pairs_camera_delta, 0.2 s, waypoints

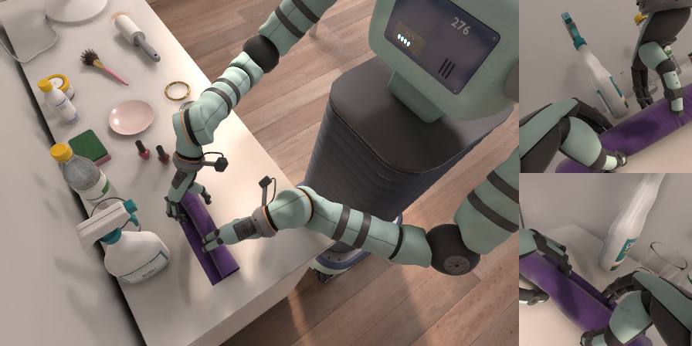R -146 83 732, 30 62 73, -79 58 -17, 53, tips 13 7 104, 18 73 105, 3 72 105. L -98 145 704, -56 38 74, 71 -24 66, 32, tips 13 -15 105, 18 -59 106, 3 -60 106. Base. Camera 718, 2 -48 -88

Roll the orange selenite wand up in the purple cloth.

R: position x=-1 y=+0 z=-1 rotation rx=-6.4 ry=-7.6 rz=+4.0 grip=-1 thumb thumb_x=+0 thumb_y=+0 thumb_z=+0 index index_x=+0 index_y=+0 index_z=+0 middle middle_x=+0 middle_y=+1 middle_z=+0 | L: position x=-3 y=+2 z=+1 rotation rx=+4.7 ry=+5.7 rz=-3.0 grip=-16 thumb thumb_x=+1 thumb_y=-19 thumb_z=-5 index index_x=+0 index_y=+14 index_z=-4 middle middle_x=+1 middle_y=+11 middle_z=-3 | base forward=+0 left=+0 turn_left=+0.0
